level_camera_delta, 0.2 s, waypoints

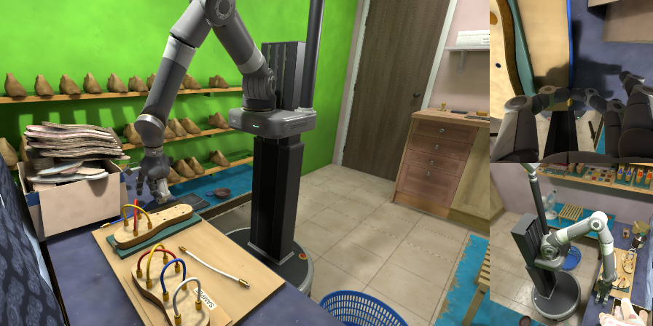R -301 453 804, -4 100 4, -67 -5 74, 0, tips 0 -14 158, 30 94 176, 0 6 161, -30 94 176. Base. Camera 498, 1 36 93, 100 -3 0

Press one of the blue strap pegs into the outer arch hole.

R495480500500500500501t500506497i500500500m500490494r500500500 B500500500
